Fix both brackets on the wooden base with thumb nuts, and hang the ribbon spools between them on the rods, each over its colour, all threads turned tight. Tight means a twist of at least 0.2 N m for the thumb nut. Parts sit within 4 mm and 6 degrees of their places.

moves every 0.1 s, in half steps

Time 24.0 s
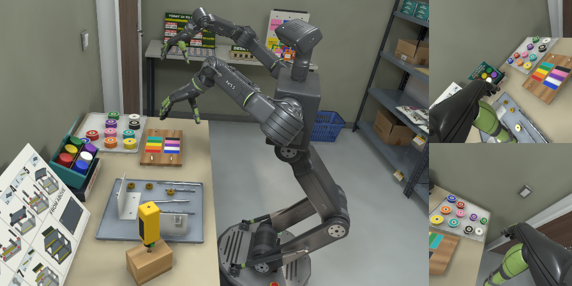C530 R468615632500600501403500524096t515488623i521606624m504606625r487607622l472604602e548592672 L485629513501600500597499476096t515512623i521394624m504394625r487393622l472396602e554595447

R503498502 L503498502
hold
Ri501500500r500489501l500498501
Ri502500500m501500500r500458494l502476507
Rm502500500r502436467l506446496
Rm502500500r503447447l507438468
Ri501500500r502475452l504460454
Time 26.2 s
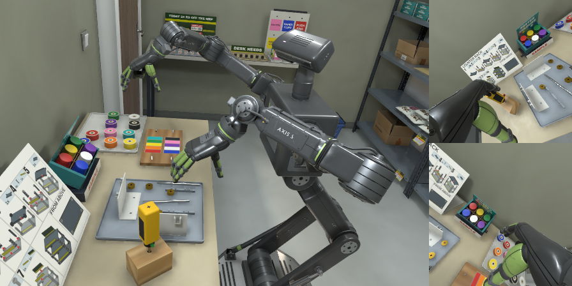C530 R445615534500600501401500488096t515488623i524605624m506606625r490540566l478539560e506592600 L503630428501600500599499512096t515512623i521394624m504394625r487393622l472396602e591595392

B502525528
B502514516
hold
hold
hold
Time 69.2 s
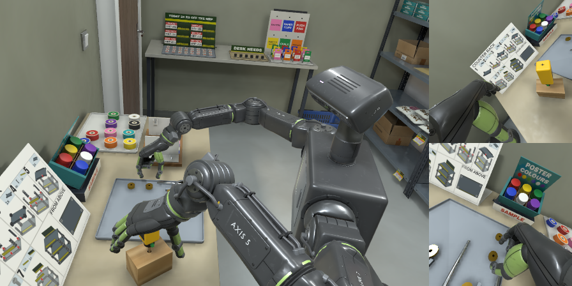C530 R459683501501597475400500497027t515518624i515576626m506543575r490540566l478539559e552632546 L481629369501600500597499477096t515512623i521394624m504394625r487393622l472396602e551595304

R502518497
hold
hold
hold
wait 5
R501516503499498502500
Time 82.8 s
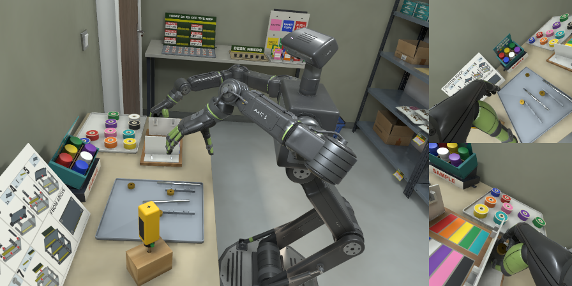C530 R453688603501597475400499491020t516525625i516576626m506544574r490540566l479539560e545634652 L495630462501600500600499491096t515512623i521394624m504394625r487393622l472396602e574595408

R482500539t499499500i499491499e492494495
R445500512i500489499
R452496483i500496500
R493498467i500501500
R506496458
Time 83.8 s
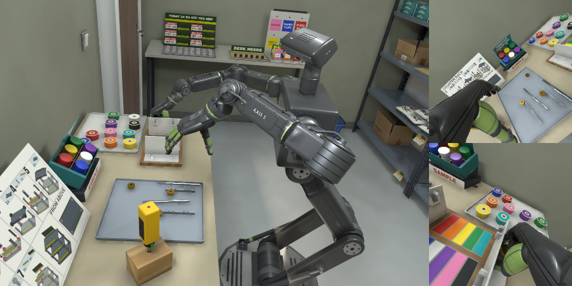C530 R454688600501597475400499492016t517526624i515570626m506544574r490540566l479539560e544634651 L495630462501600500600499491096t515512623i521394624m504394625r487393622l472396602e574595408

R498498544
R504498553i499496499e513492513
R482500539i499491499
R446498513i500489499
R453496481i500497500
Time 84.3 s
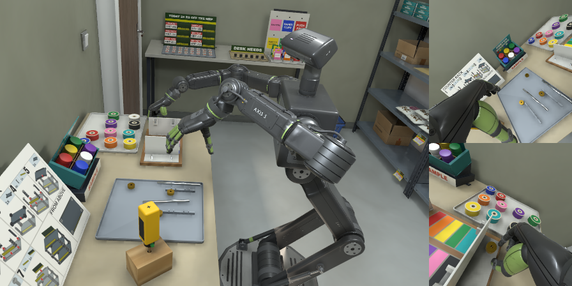C530 R448688609502597475400500492017t515524625i515568625m506544574r490540566l479539560e542634650 L496629463501600500600499491096t515512623i521394624m504394625r487393622l472396602e574596409

R491500466i500501500
R506498458
R500498452
R523498465t508506500
R558498488t508511499
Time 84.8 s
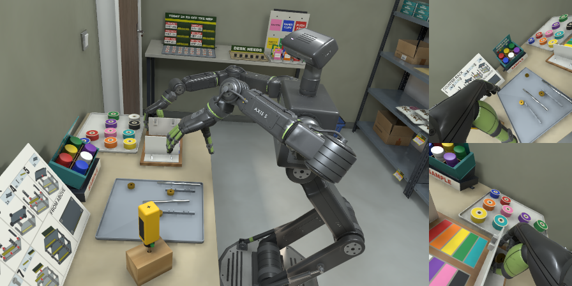C530 R448688599502597475400500492021t514521625i515569625m506544574r490540566l479539560e539634647 L496629463501600500600499491096t515512623i521394624m504394625r487393622l472396602e574596409

R550500515t503505499e539492535
R512498534t500501500e517494514
R498498544t498499500e507494507
R504500553i499496499
R482500539i499492499
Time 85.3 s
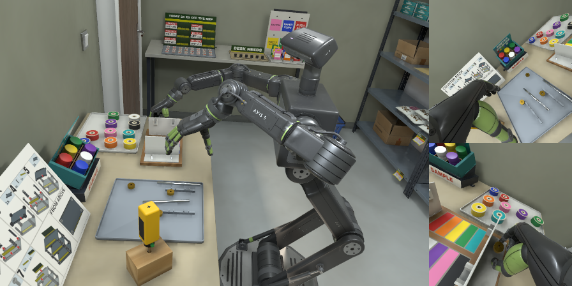C530 R453688606501597475400499492021t516525624i515577626m506544574r490540566l479539560e545632653 L495630462501600500600499491096t515512623i521394624m504394625r487393622l472396602e574596408

R446498513i500489499
R454498482i500497500
R491500466i501500500
R506498458i500502500
R500498452t506502500
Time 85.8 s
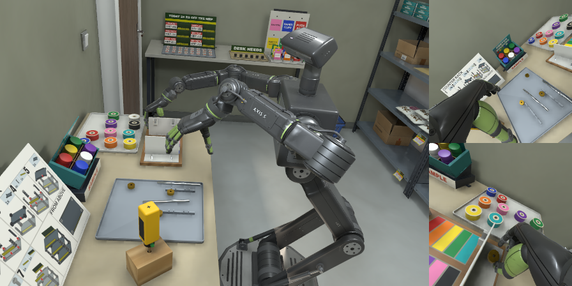C530 R447688604502597476400500492022t508519624i516569625m506544574r490540566l479539560e540633647 L495629463501600500600499491096t515512623i521394624m504394625r487393622l472396602e574595409

R524498463t509506500
R557498485t509511500
R548500517t503505500
R513498535t499501500e515492514
R500498545t498499500
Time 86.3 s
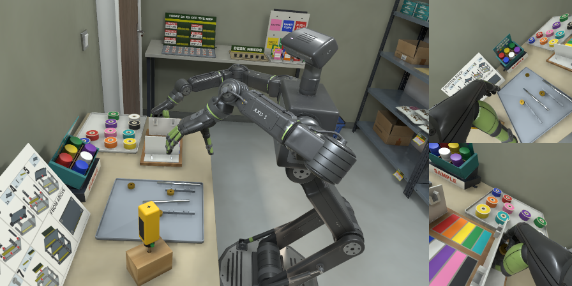C530 R454688601502597475400499491017t517526624i516572626m506544574r490540566l479539560e544633651 L496629462501600500600499491096t515512623i521394624m504394625r487393622l472396602e574596408

R504498553i499496499
R481500537t499499500i499491499
R445500512i500489499
R454496482i500497500
R493498467
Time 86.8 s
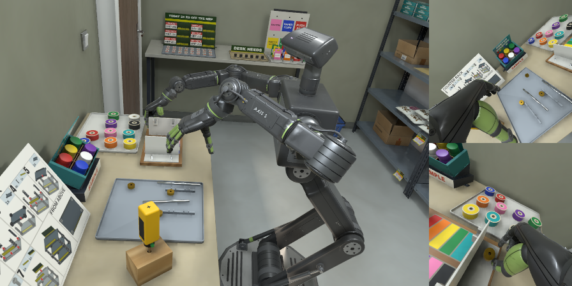C530 R446688607502597475400500492017t513524624i515568625m506544574r490540566l479539560e540633648 L496629463501600500600499491096t515512623i521394624m504394625r487393622l472396602e574595409

R506498458i500502500
R500498452t506502500
R524498463t509506500i500501500
R556498486t509511499e533486533
R548498517t503505500e535486534
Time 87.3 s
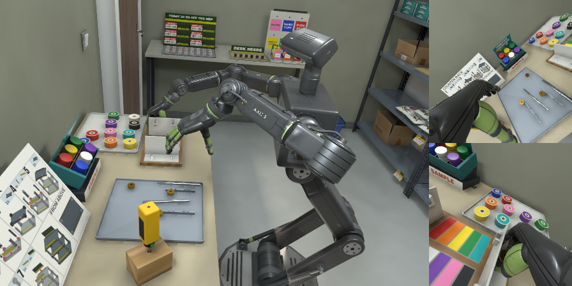C530 R452689599502597476400500492017t516524624i515569625m506544574r490540566l479539560e542632650 L495630463501600500600499491096t515512623i521394624m504394625r487393622l472396602e574595408

R512496534t499501500e519500515
R500498545t498499501e507504507
R505500551t498499500i499496499
R483502537t499499500i499491499
R445498512i500490499
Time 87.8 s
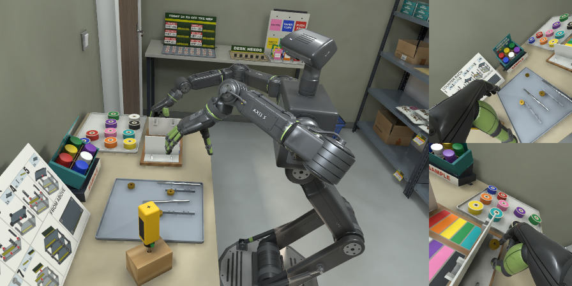C530 R452688608502597475400500492018t515525625i515571626m506544574r490540566l479539560e545632652 L495629463501600500600499491096t515512623i521394624m504394625r487393622l472396602e574596409

R446498496i500497500
R474498495i500501500
hold
hold
hold
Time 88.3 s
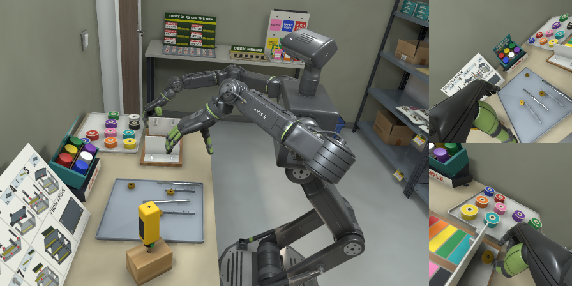C530 R445688608502597475400500492019t514523625i515569625m506544574r490540566l479539560e539633647 L495629463501600500600499491096t515512623i521394624m504394625r487393622l472396602e574596409

Rt502502500
hold
hold
Rt503502499
R501498498t503503499
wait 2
R512496482t503503500
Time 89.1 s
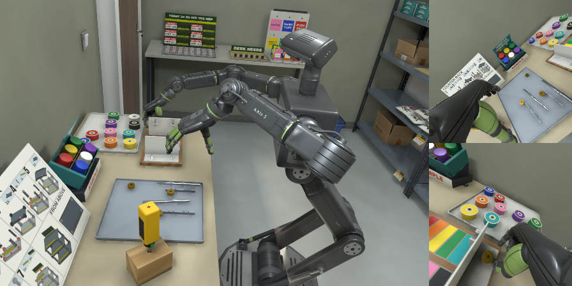C530 R445688608502597476400500492018t514524624i515569625m506544574r490540566l479539560e539633647 L495629463501600500600499491096t515512623i521394624m504394625r487393622l472396602e574596409

R519494463
R510494452t506502500
R502496449t511503501
R528498464t513508500e511492509
R559498490t509512499e535486534
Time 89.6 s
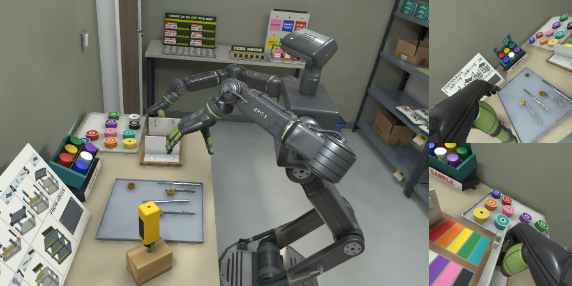C530 R451688599502597476400500492016t518525624i515569625m506544574r490540566l479539560e539632647 L495629462501600500600499491096t515512623i521394624m504394625r487393622l472396602e574595409

R544500521t500502500
R509500537t497499500
R497498546t496497500
R501500550t497498500i499496499
R474500533i499491499
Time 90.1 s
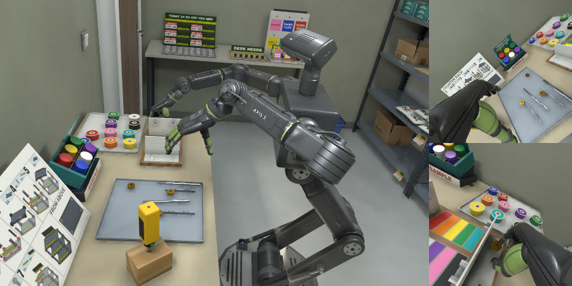C530 R453688608502597475400500492019t516525624i515573626m506544574r490540566l479539560e545632653 L495630463501600500600499491096t515512623i521394624m504394625r487393622l472396602e574596408

R444498506i500490499
R461498479i500497500
R497498465i500501500
R505498456
R500498455t506505500
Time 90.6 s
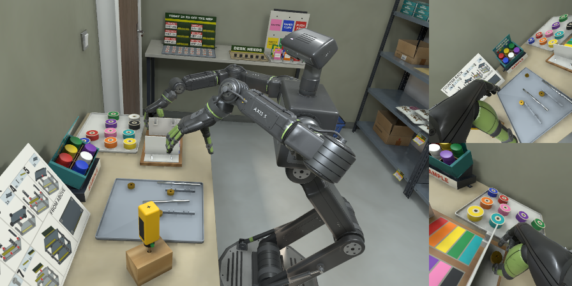C530 R447688602502597475400500492026t510516625i515569625m506544574r490540566l479539560e539633647 L496629463501600500600499491096t515512623i521394624m504394625r487393622l472396602e574596409

R530498469t509509500e508488510
R559498493t506512499
R544498521t501504499
R508498536t499500500
R500500545t498498500
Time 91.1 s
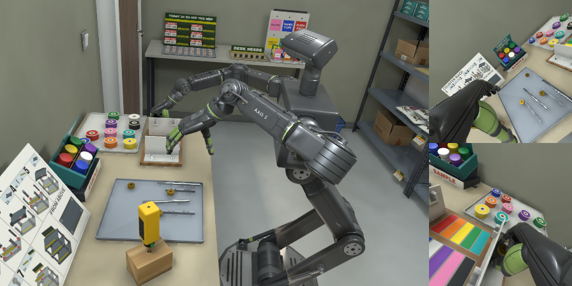C530 R453688602501597475400499491018t516526624i516574626m506544574r490540566l479539560e543631651 L496629462501600500600499491096t515512623i521394624m504394625r487393622l472396602e574596409

R503500550t499498500i499496499
R474500533i499491499
R442498508i500490499
R461498479i500497500
R497500465i501500500
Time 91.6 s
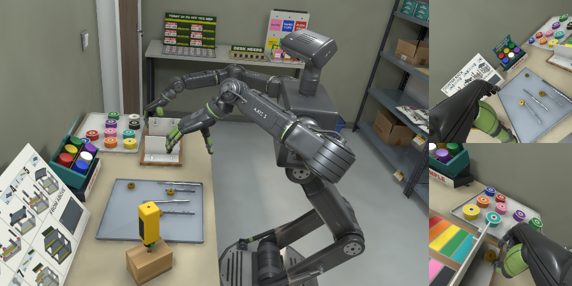C530 R446688606502597476400500492018t511523624i515568625m506544574r490540566l479539560e540633648 L495629463501600500600499491096t515512623i521394624m504394625r487393622l472396602e574596409

R506498454i500501500
R501498451t507503501i500501500e482490484
R529500466t509508500
R559498493t507511500
R545500522t502504500
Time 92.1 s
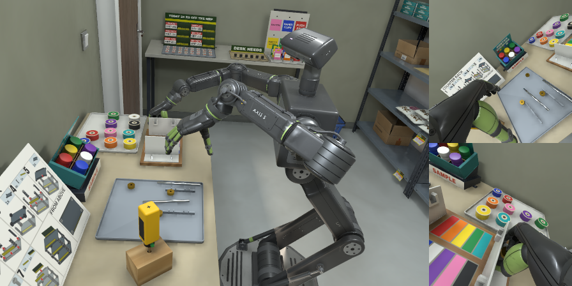C530 R454689599502597476400500492016t517526624i515569625m506544574r490540566l479539560e542631650 L495630462501600500600499491096t515512623i521394624m504394625r487393622l472396602e574596409

R508496536t499500500
R500498545
R501500550t498498500
R474500533i499491499
R444498506i500490499
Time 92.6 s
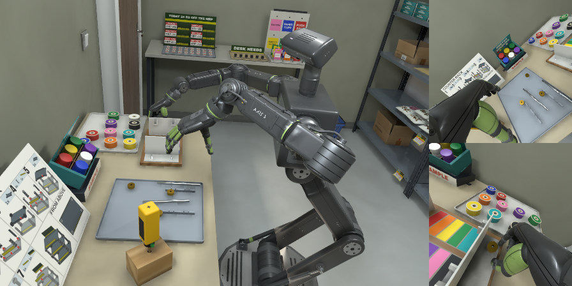C530 R449688608502597475400500492017t515524625i515570626m506544574r490540566l479539560e544632651 L496629463501600500600499491096t515512623i521394624m504394625r487393622l472396602e574596408

R461496479i500497500
R497498465i500501500
R505498456e488488490
R498498456t507504500i500501500e482490484
R509496482t510509500e503500502
